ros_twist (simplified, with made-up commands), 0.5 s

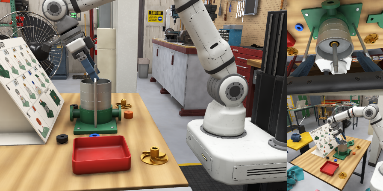R 535 6 167, -50 0 -87, -1 -100 0, 108. Camera 516 869 319, -16 -96 -25, -99 15 3

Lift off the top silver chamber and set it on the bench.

twist: {linear: {x: 0.000, y: 0.000, z: -0.039}, angular: {x: 0.00, y: 0.00, z: 0.00}}
gripper: {position: 0.108}
